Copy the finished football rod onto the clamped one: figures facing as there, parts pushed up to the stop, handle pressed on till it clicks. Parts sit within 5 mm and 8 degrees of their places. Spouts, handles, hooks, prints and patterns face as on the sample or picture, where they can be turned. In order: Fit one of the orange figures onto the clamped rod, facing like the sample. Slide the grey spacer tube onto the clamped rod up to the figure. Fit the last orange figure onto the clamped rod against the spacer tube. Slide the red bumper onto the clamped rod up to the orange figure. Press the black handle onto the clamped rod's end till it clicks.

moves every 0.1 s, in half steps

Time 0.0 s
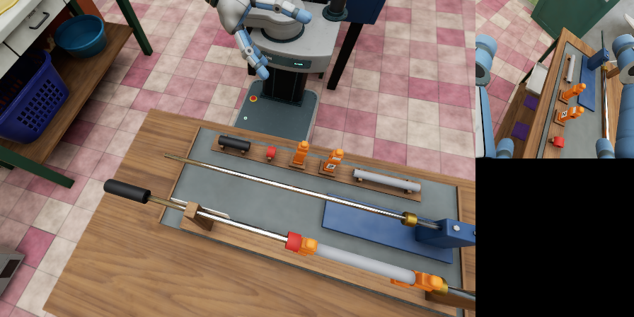C565 R517599371579550464454510412160t500407658i593500658m500593658r407500658e481544447

hold
B505500500
B518500500
B533500501
B541500501
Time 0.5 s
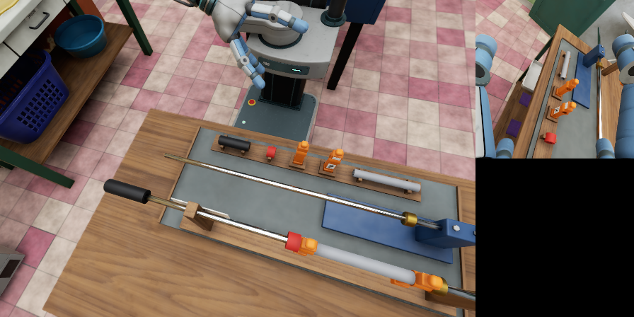C565 R514599361579550464453510412160t500407658i593500658m500593658r407500658e478544440

B539500501
B528500501
hold
hold
hold
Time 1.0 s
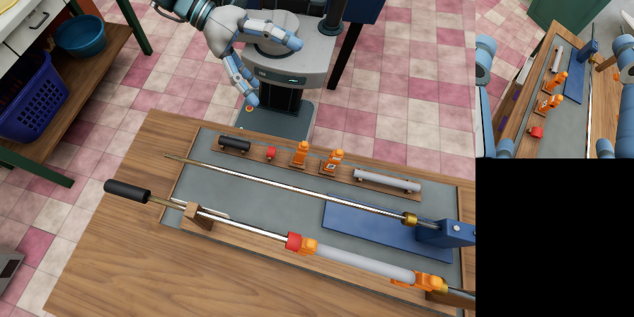C565 R511599353579550464454510412160t500407658i593500658m500593658r407500658e474544428

hold
hold
hold
R506502491t500507500i493500500m500493500r507500500
R512506482t500512500i488500500m500488500r512500500
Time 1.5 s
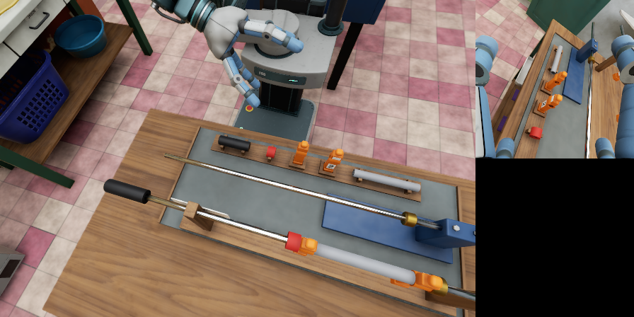C565 R511599351579550464454510412160t500411658i590500658m500590658r410500658e474544428

R509506485t500511500
Rt500511499i489500499m500489499r511500499
Rt500511500i489500500m500489500r511500500
Rt500511500i489500500m500489500r511500500
Rt500512500i488500500m500488500r512500500
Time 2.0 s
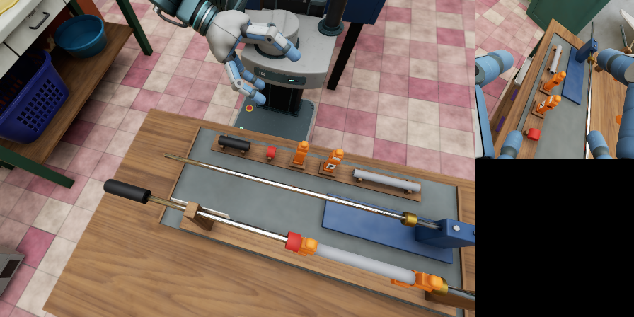C565 R512600350579550464454510412125t500429658i573500658m500573658r427500658e474544427

Rt500512500i489500500m500489500r511500500
Rt500511500i489500500m500489500r511500500
Rt500512500i489500500m500489500r511500500
R501502496500500502500t500512500i489500500m500489500r511500500
R502510490498498508500t500512500i489500500m500488500r511500500
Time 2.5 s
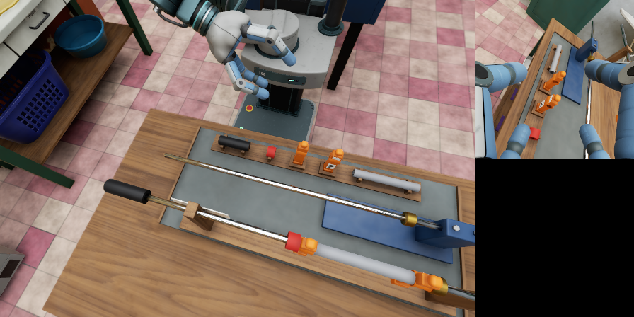C565 R512600350578551464454509412090t500447658i557500658m500557658r443500658e474544427

R506522481497494516500t500512500i488500500m500488500r512500500
R507532473493492523500t500505500i488500500m500488500r512500500
R507542463491488533500t500505500i489500500m500494500r511500500
R507546456490486541500t500504500i494500500m500494500r506500500
R506548450489484545500t500504499i496500499m500495499r504500499
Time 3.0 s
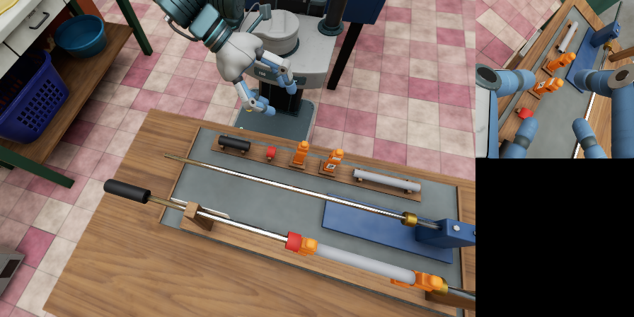C565 R513611340566568468463491407067t500458658i542500658m500544658r458500658e476544422

R504544448486480548500t500511497i486500496m500484496r514500496e526492473
R504540448485478554500t500501500i499500500m500498500r501500500e530492473
R507532446487476556500e529494475
R508518451487474556500e527498475
R507506453487474555500e529498477
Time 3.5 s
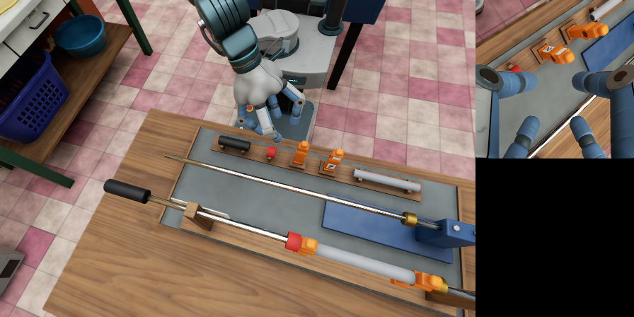C565 R514620327534589470495470405061t500460657i540500658m500540658r460500658e483543414

R512496460487474553500t500499500i501500500r499500500e529498479
R516486471490476549500e526498481
R522478482491476545500e522500482
R525474489494478540500e522502482
R527470499495480534500e520502482
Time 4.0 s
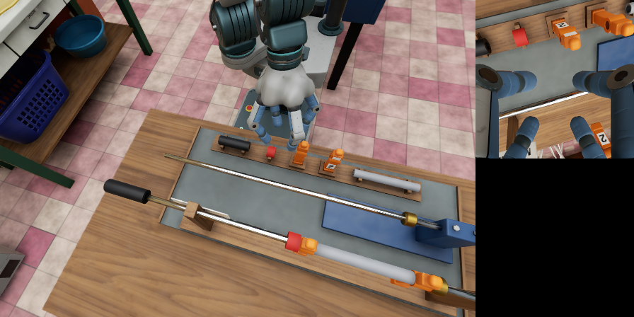C565 R518615321505595468529468410063t500459657i541500658m500541658r459500658e489542409

R529470508498482528500e518502483
R528472514499484524500e516502483
R527476518500488518500e516504483
R525482519501490515500
R519486518502492511500
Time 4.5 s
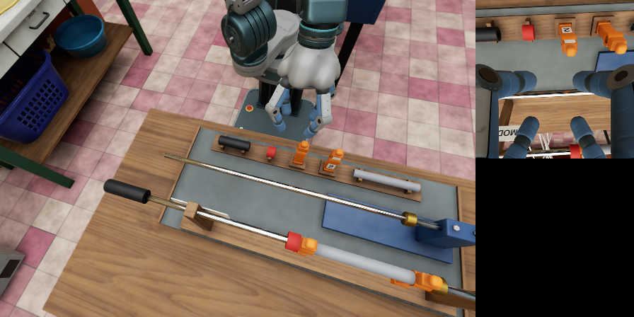C565 R525609325493594467546474415063t500459657i541500657m500541658r459500658e492543405

R513488515502494509500
R510492510503496505500
R505498505502498502500
R502500502
hold
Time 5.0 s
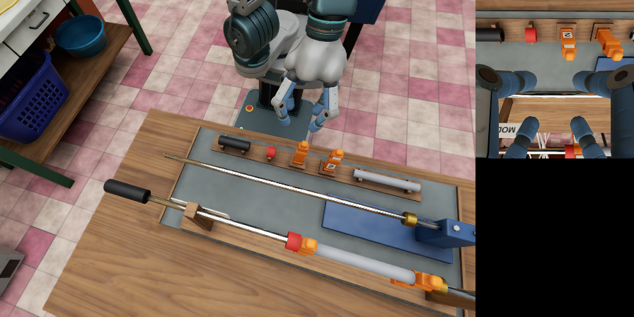C565 R526607326491594468549477416063t500459657i541500657m500541658r459500658e493543403

hold
R500510500
R500522500
R500542500
R500558500
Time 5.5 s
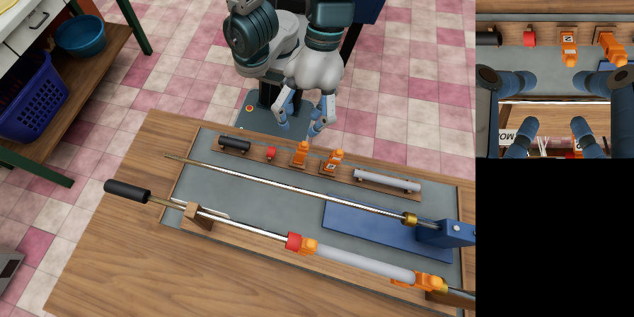C565 R526614326490594468548477416063t500459657i541500657m500541658r459500658e493543403

R500566500
R500564500
R498550502
R498530502
R500514502
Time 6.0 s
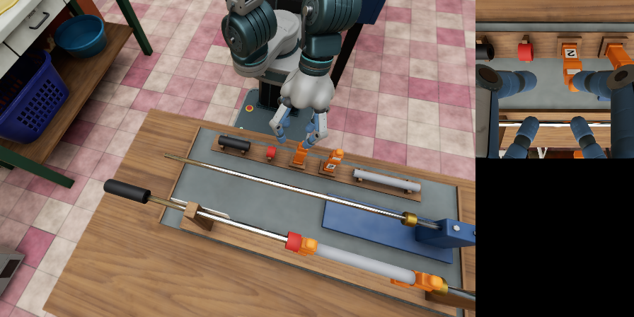C565 R526627327490594468548477416063t500459657i541500657m500541658r459500658e494543402

R500504500
hold
hold
R506506499502500502500
R515514499501498506500
R521528498500498508500
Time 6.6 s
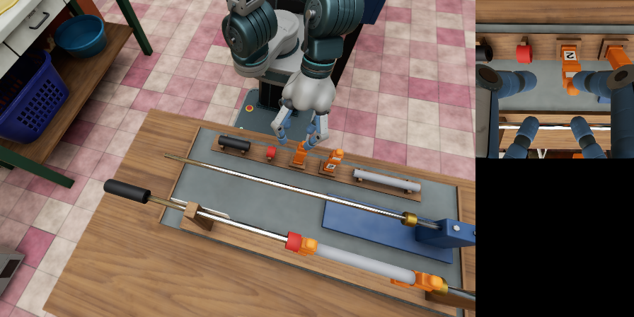C565 R528628326489594469549478416063t500459657i541500657m500541658r459500658e496543400

R521538498502500509500
R515546499501500506500
R506546501
R500538502
R500526502
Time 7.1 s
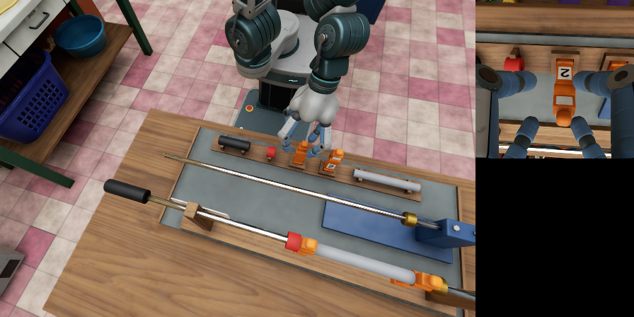C565 R531639326485594469550481416063t500459657i541500657m500541658r459500658e503542394

R500514500
hold
hold
R492504498501500496500
R484510499499502494500
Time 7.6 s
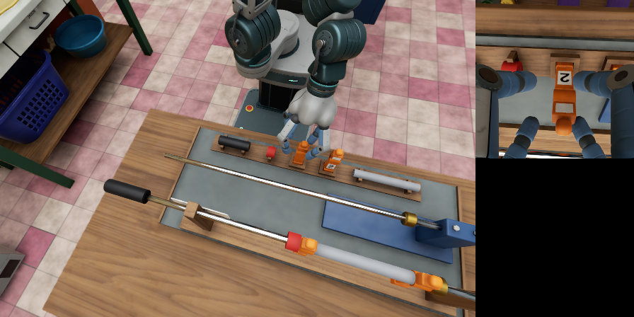C565 R530641326486594470550480416063t500459657i541500657m500541658r459500658e503542394

R480514498498502491500
R482512498498502491500
R490508500
R496502501500500498500
hold
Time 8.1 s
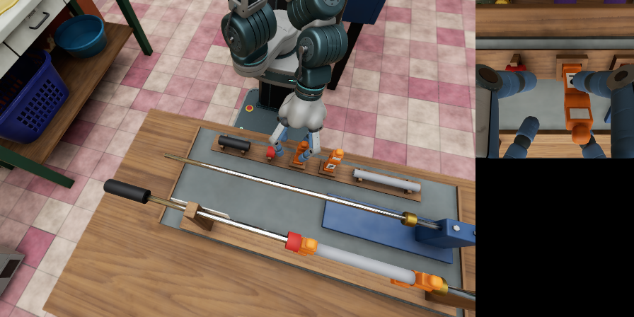C565 R527644326490594469548477415063t500459657i541500657m500541658r459500658e500542396

hold
Ri490500500m500490500
Ri493500502m500492502
Ri492500502m500492502
Ri491500500m500490500
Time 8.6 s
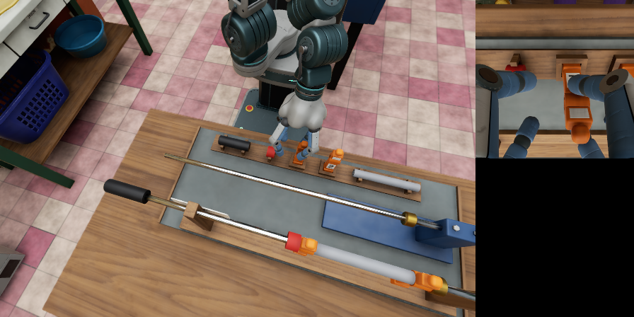C565 R527644326490594469548477415055t500459657i533500659m500533659r459500658e500542396

Ri489500499m500489499
Ri490500498
Ri488500497m500487496
Ri487500496m500485495
hold
hold
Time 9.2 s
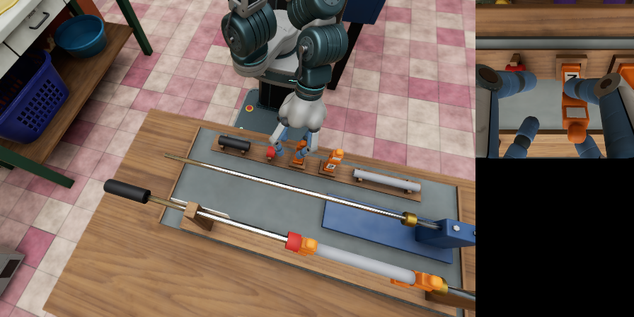C565 R527644326490594469548477415049t500459657i528500659m500528660r459500658e500542396

R500488500m500487495
R498472500i488500496
R492452500
R481442502
R456454504
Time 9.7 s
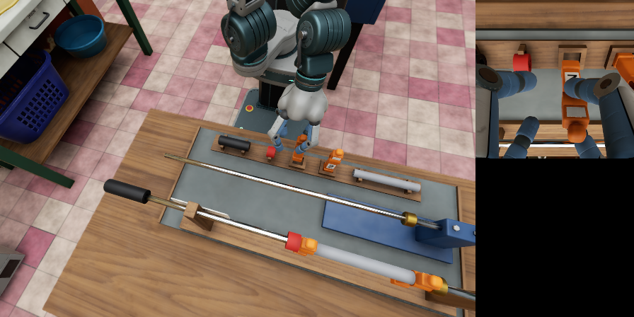C565 R525635326490594469548477415049t500459657i528500660m500527660r459500658e496543400

R432474505
R409492506
R398500508
R394504509500500502500
R394506509
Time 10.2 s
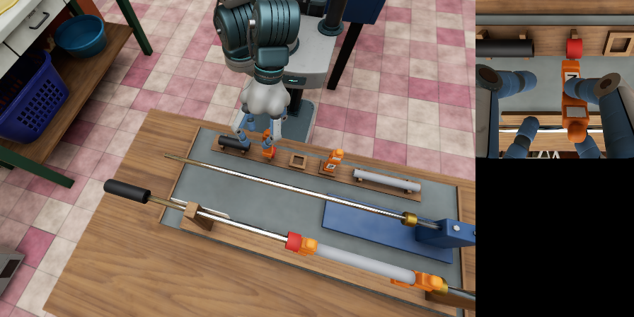C565 R502632328490594469548477415049t500459657i528500660m500527660r459500658e489543412

R394504509
R392504509
R392504509
R394504509500500502500
R394504509
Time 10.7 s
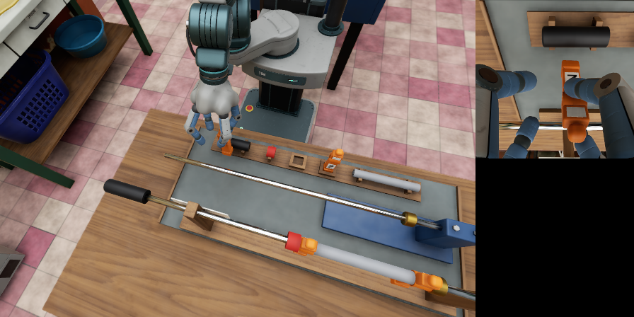C565 R473634331490594469549478416049t500459657i528500660m500527660r459500658e486543417

R394504509
R392504509
R394504507500500502500
R395504503
R401506494
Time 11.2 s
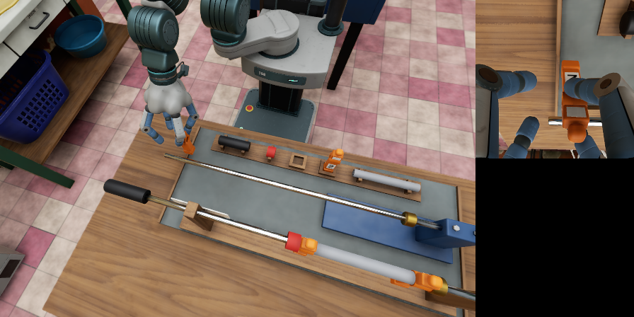C565 R445635333489594469549478416049t500459657i528500660m500527660r459500658e480543413

R417508475
R438510455500500502500
R464510454
R485506464
R495500483
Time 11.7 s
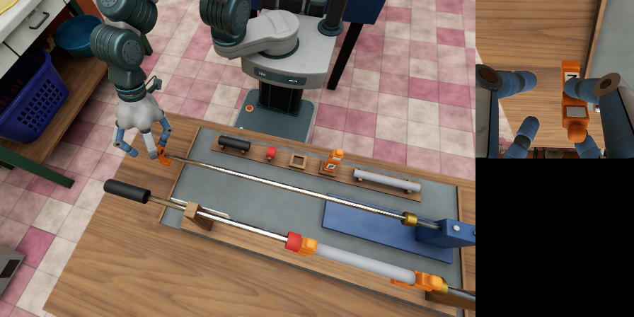C565 R430637325489594469549478416049t500459657i528500660m500527660r459500658e472546401

R499500494
hold
hold
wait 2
R509498498
R517498495502498500500
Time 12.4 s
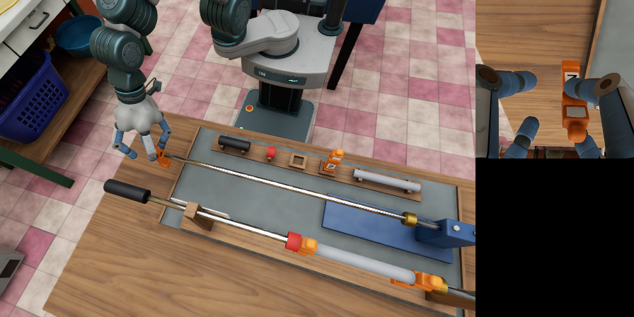C565 R431637324488594469549478416049t500459657i528500660m500527660r459500658e472546401

R522500494
R522500494502500498500
R530500492
R543500488
R558500483
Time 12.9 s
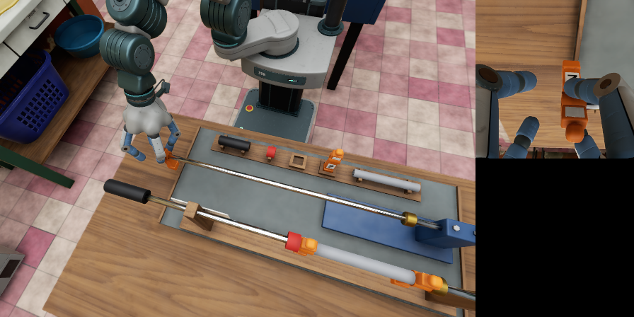C565 R437637322488595470549479415049t500459657i528500660m500527659r459500658e475545400

R569500479500498500500
R576500478
R578500477e519498496
R576500477
R574500478
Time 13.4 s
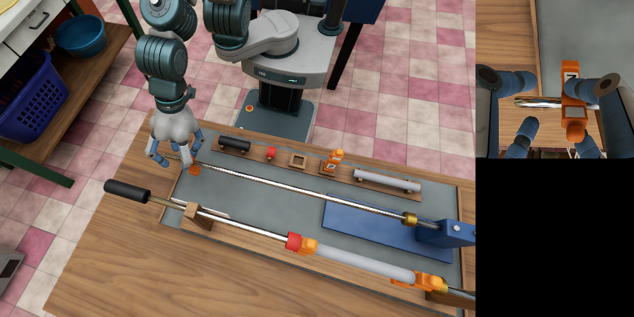C565 R454637317488595470549479415049t500459657i528500660m500527659r459500658e481544399

R576500478
R578500479
R574500478
R574500478
R576500478
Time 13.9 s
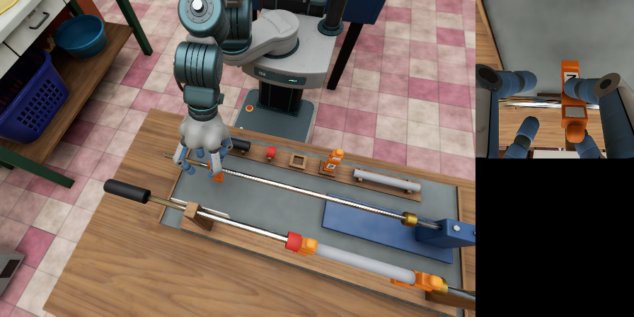C565 R472637311488595470549479416049t500459657i528500660m500527659r459500658e487544395

R576500478
R576500478
R576500478
R576500478
R576500478
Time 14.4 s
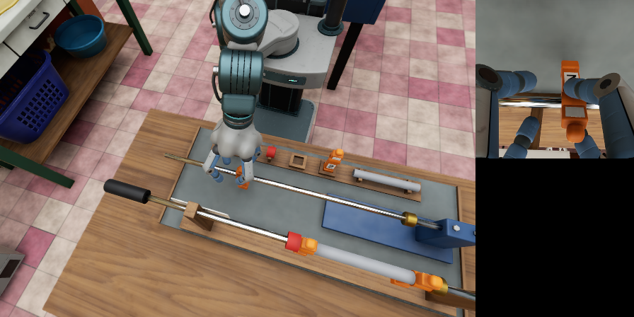C565 R490637306488595470549479415049t500459657i528500660m500527659r459500658e493544390

R576500478
R576500478
R576500478
R576500478
R576500478
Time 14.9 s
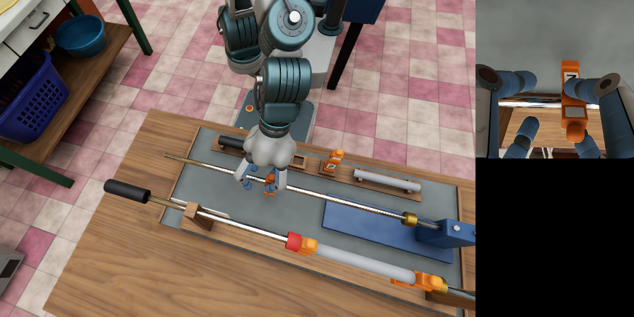C565 R507637300488595470549480415049t500459657i528500660m500527659r459500658e501545383

R578500479
R578500479
R576500478
R576500478
R576500478
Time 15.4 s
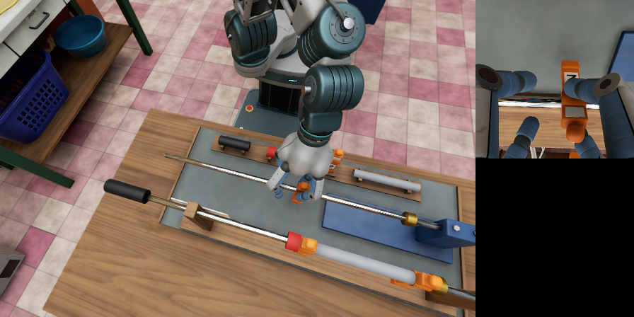C565 R525637295488595470549480415049t500459657i528500660m500527659r459500658e510546376

R576500478
R576500478
R576500478
R576500478
R576500478
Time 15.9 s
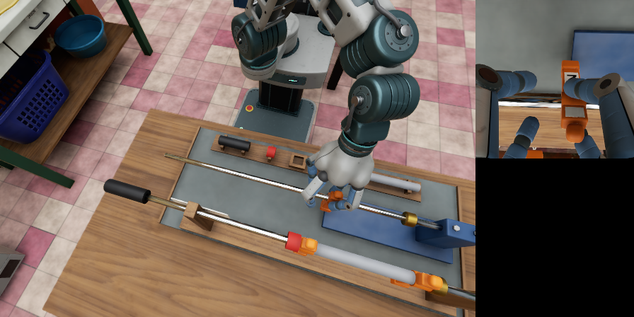C565 R543637290488595470549480415049t500459657i528500660m500527659r459500658e522549368

R576500478
R575500480
R575500480
R576500478
R576500478
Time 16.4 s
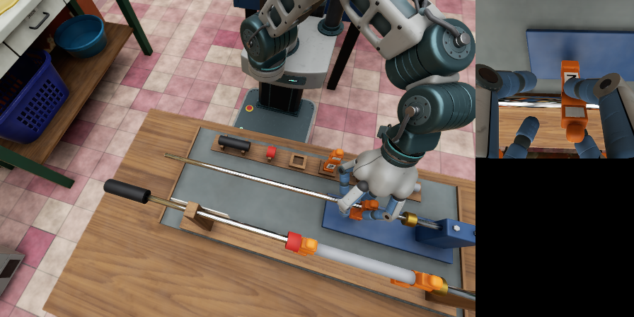C565 R560637284488595470549480415049t500459657i528500660m500527659r459500658e535553362

R569500481
R560500484
R549500487
R536500491
R522500494
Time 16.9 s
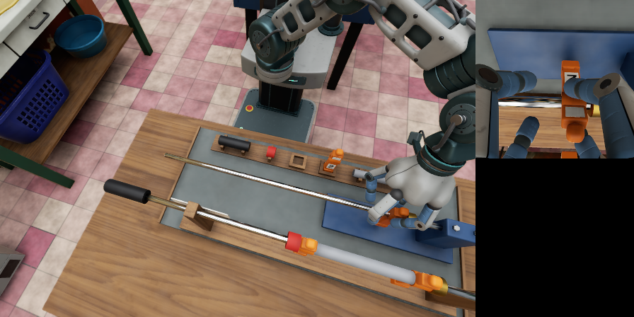C565 R573637280488595470549480415049t500459657i528500660m500527659r459500658e545557357

hold
hold
hold
R502500500i494500498m500494498
R500498502i501500500m500499500
R498498502t500498500i502500500m500502500r498500500
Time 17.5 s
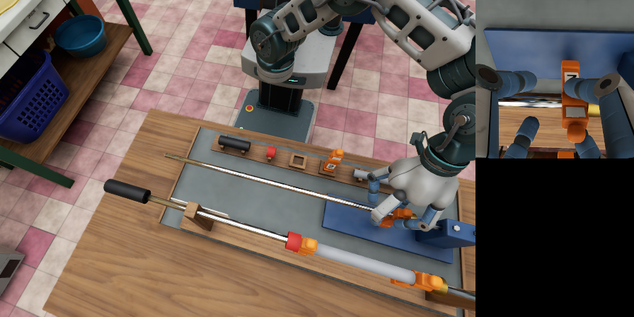C565 R574637280488595470550479416050t500459657i528500660m500528660r459500658e545558357

Rt500497500i504500500m500503500r497500500
Rt500501500m500502499r499500500
Rt500504500r503500500
R500500500t500504500i507500498m500510500
Ri507500498m500512501
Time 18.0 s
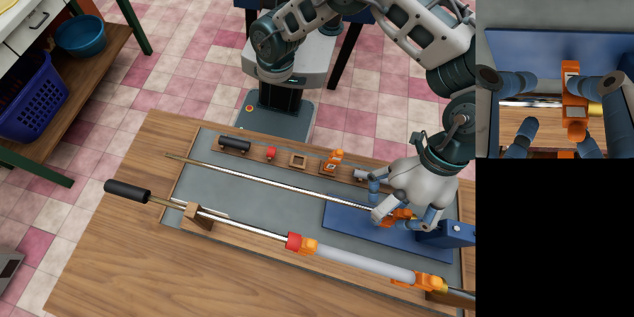C565 R574637280489595470550479416053t500461657i533500660m500533659r459500658e545557358

Ri507500498m500509500
Ri505500499m500503499
Rm500500498
hold
hold
R500500500
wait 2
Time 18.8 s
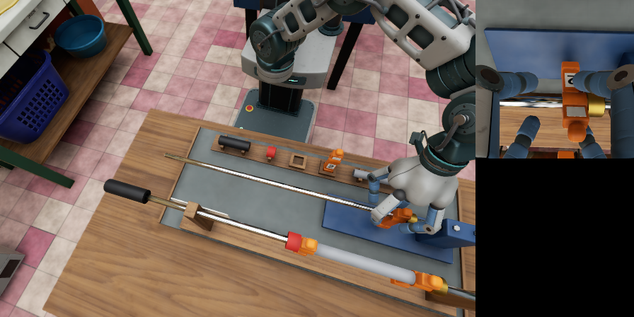C565 R574637280489595470550479416060t500461657i541500658m500540658r461500657e545557358

R500486500t500502499i496500499m500495498r504500499
R500468502t500508498i487500497m500486496r513500497
R504444509t500503500i495500499m500494499r505500499
R510432520t500509498i487500496m500486496r513500496
R525444546502502498500t500497502i504500502m500505502r495500502
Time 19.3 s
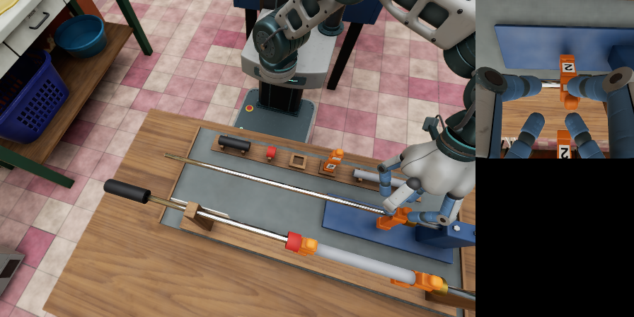C565 R575625283489595470550479416041t500468656i530500655m500529655r471500655e545555360

R537466569505502497500t500497501i504500502r494500502e499486535
R544490584505502497500
R545510589505502497500
R540540577505502497500t500499500
R531564557505500497500i501500500
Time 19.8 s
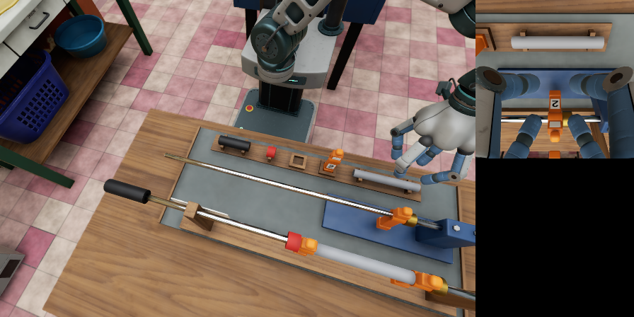C565 R587628304492596473548480414054t500464657i536500658m500536658r464500658e544551370

R516584532505500497500
R507592514
R501574504502500498500
R500548502
R500522500
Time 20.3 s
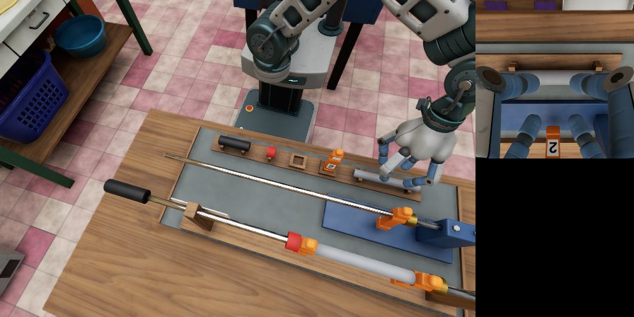C565 R589646307492597475548481414054t500463657i537500658m500536658r464500658e546554368

hold
hold
hold
R498512500
R498526500
R500542500
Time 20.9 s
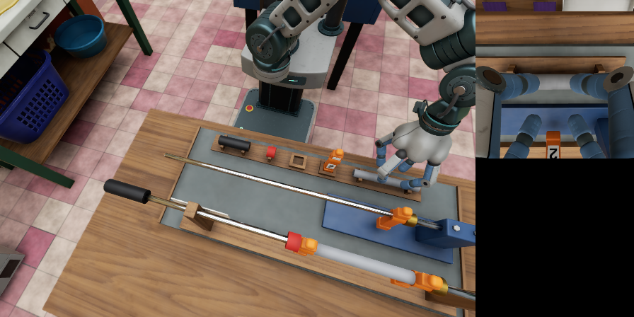C565 R588649307492597475547481414054t500463657i537500658m500536658r464500658e546555367

R502550500
R500544500
R500532500
R500518500
hold
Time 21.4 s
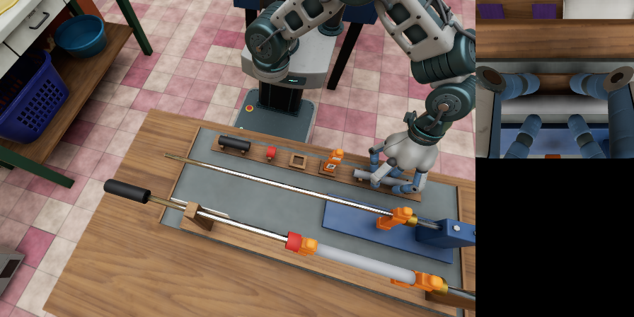C565 R589658307492597475548482414054t500463657i537500658m500536658r464500658e549558365

hold
hold
Rt500512500i488500500m500488500r512500500
hold
Rt500512500i488500500m500487500r513500500
Rt500508500i491500500m500491500r509500500
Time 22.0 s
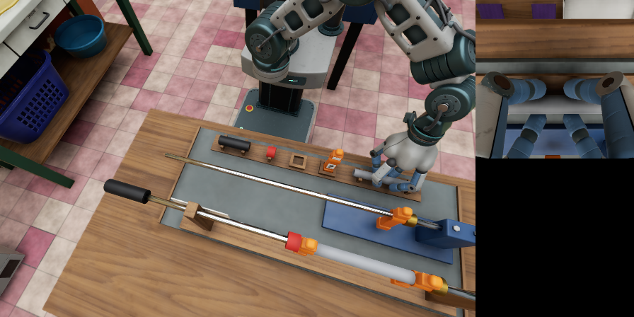C565 R589658307493597475547481414035t500474658i527500658m500527658r473500658e549558365

Rt500510495i484500492m500483492r517500492
Rt500521487i468500480m500467479r533500479
Rt500529480i458500468m500457467r543500467
Rt500527482i460500470m500459469r541500469
Rt500526484i461500471m500460470
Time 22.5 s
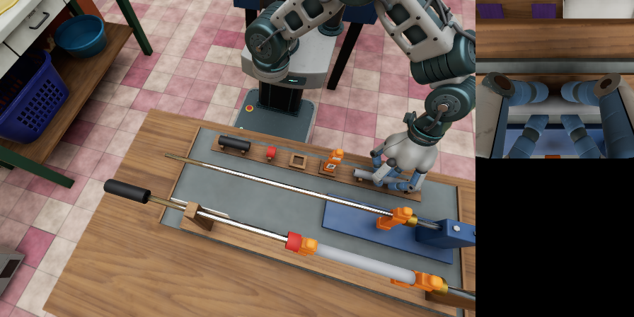C565 R589658307493597475547481414028t500477655i523500656m500524657r476500657e549558365

Rt500525485i461500472m500461471r539500471
hold
hold
R500484500
R498466500
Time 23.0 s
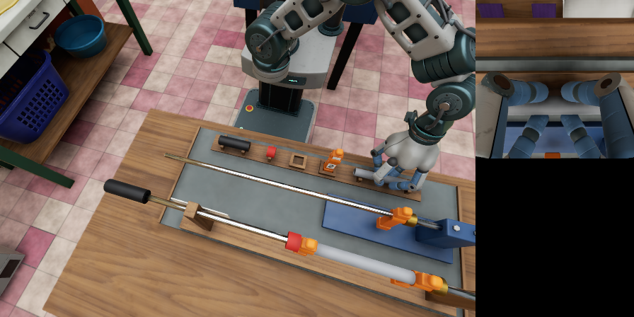C565 R589656307493597475548481414028t500477655i524500656m500523657r476500656e549558365

R496442501
R493426503
R485420503
R473422505
R456428507498500502500
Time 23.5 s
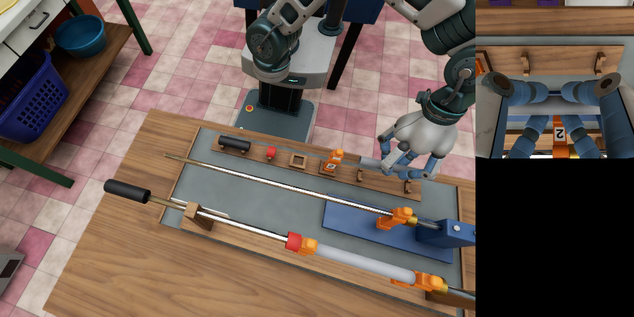C565 R584637308493596475548481414028t500477655i523500656m500523657r476500656e542551370

R441436511496500501500
R419450516496500501500
R400464519495502503500
R392480519495500503500
R390492521495500503500
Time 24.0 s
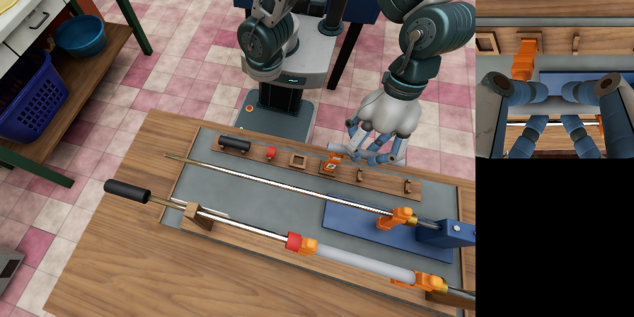C565 R560627312492595470548477415028t500477655i523500656m500523657r476500656e523545381

R388498520495500503500
R388498520495500503500
R388500520496500501500
R388500520496502501500t500525487r540499471
R388500520495502503500
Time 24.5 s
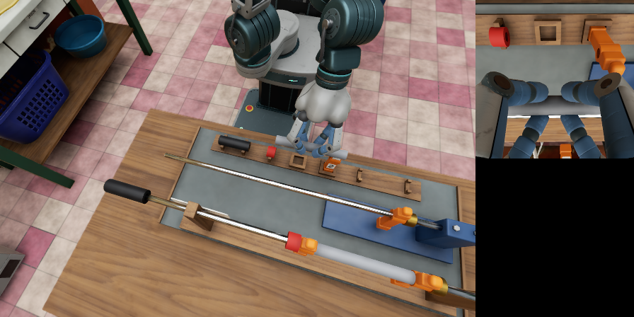C565 R530627318490593465548474416028t500477655i523500656m500523656r476500656e502542395

R390500521495500503500
R390500521494500501500
R388500520494500501500
R388500520495500503500e456500558
R388498520495502503500
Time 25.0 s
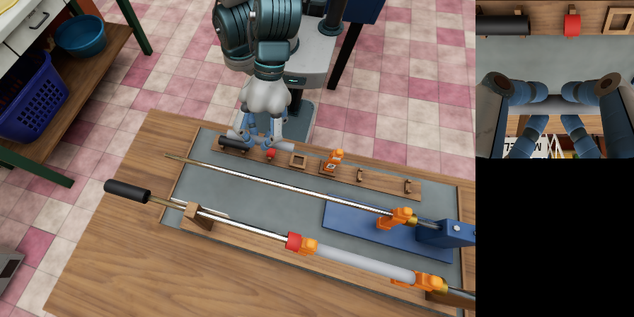C565 R501627324489591460549470418028t500476655i523500656m500523656r477500656e488543412

R387498522495502503500
R390500521493500503500
R390500519
R388500520494500501500
R388500520494500501500
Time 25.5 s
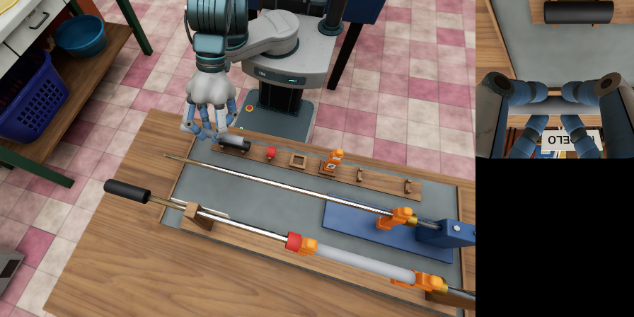C565 R471627329487589456549467420028t500476655i523500656m500523656r477500656e485543425

R387500522493500503500
R388498520493502503500
R388498520493502503500
R388500520
R388502520496500501500
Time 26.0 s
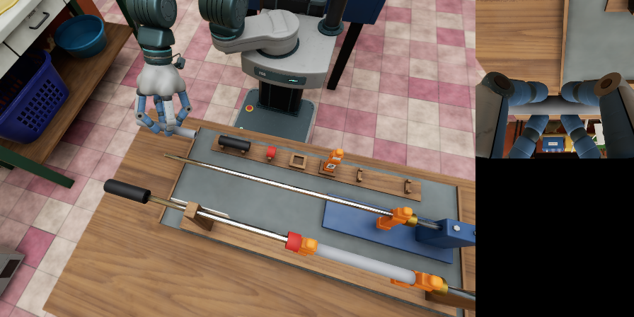C565 R441627335486586451549464421028t500476655i523500656m500523656r477500656e482542426

R392510511493500503500
R398520500491500502500t500524487i461499472m500460471r540499471
R419536478491500502500i461499472r540499471
R442548462493500503500i461499472r540499471
R469546459495502503500i461499472r540499471
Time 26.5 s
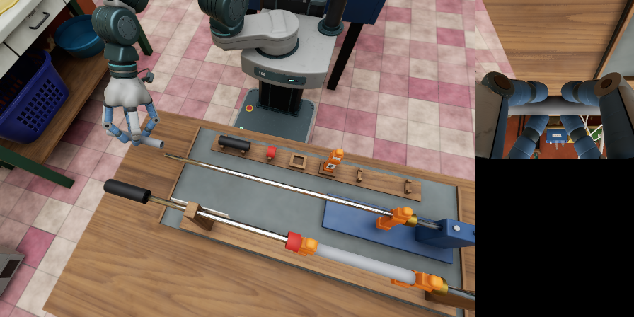C565 R419635331485583446550460424028t500476655i523500656m500523656r477500656e469545416

R488532469496502501500i461499472r540499471
R497514483i461499472r540499471
Ri461499472r540499471
R502500500500500502500i461498472r540499471
Ri461498472r540498471
